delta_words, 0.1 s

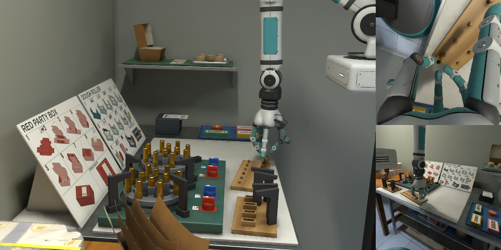R 287 452 1516, 0 100 0, -83 0 56, 24, tips 0 -20 147, 109 -36 133, 11 16 146, -12 17 147, -110 -35 132. Base. Camera 525, 0 24 97, 100 -2 0

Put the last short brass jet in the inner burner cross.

R down 2 near 1 tipaway 0 close 1t500500500i504499496m500500500r500500500l496499496 B500500500
